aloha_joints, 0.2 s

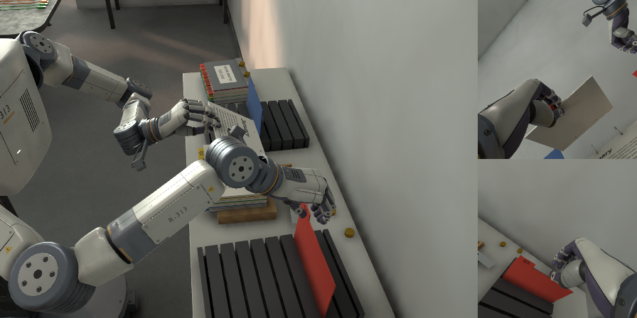R joints 79 34 -60 74 54 -62 24, 763 -199 224, 26 5 -96, 94 21 26, 10, tips 15 34 124, 21 59 125, 4 59 125, -12 60 121, -28 62 109. L joints 40 32 -68 125 -58 -77 68, 557 88 211, 95 16 -27, -29 14 -95, 0, tips 16 -41 123, 21 -55 126, 4 -52 125, -12 -50 121, -27 -51 108. Torso joints 572. Base. Camera 644 -739 818, -2 76 -65, 100 3 0
[0.692, 0.564, -1.189, 2.182, -1.015, -1.343, 1.185, 0.00, 0.016, -0.041, 0.123, 0.021, -0.055, 0.126, 0.004, -0.052, 0.125, -0.012, -0.050, 0.121, -0.027, -0.051, 0.108, 1.387, 0.593, -1.042, 1.291, 0.938, -1.082, 0.411, 0.10, 0.015, 0.034, 0.124, 0.021, 0.059, 0.125, 0.004, 0.059, 0.125, -0.012, 0.060, 0.121, -0.028, 0.062, 0.109, 0.572, 0.000, 0.000, 0.000]

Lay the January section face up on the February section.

[0.639, 0.529, -1.279, 2.075, -1.264, -1.341, 1.313, 0.00, 0.019, -0.076, 0.103, 0.019, -0.031, 0.114, 0.005, -0.044, 0.120, -0.011, -0.047, 0.120, -0.027, -0.051, 0.108, 1.415, 0.529, -1.050, 1.090, 1.019, -1.088, 0.276, 0.10, 0.015, 0.034, 0.124, 0.021, 0.059, 0.126, 0.004, 0.059, 0.125, -0.012, 0.061, 0.121, -0.028, 0.062, 0.109, 0.571, 0.000, 0.000, 0.000]
